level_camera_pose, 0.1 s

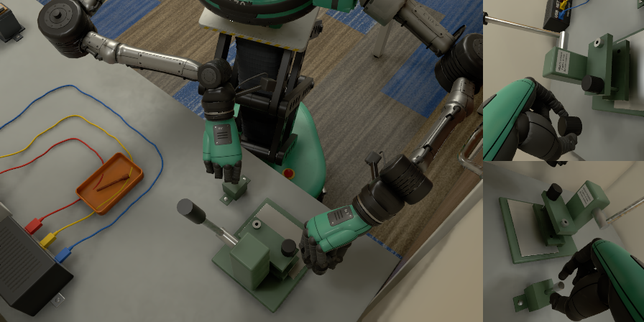R -53 871 463, 0 100 -7, 10 -7 -99, 11, tips 15 29 124, 15 65 126, 6 43 74, -10 40 66, -21 40 59. L 109 816 247, -8 88 -47, 100 10 0, 13, tips 15 -27 124, 15 -65 125, 7 -45 63, -10 -43 57, -22 -42 51. Base. Camera 958, -4 87 49, 100 4 0
R487718366500600493510493401011t500500500i500500500m500500500r500500500l500500500 L527704312492588453600510500013t500500500i500500500m500500500r500500500l500500500 B500500500

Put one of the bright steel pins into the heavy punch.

R487718366500600493510493401005t499504500i500495500r500500499 L527704312492588453600510500000t500492498i501508498m500501500
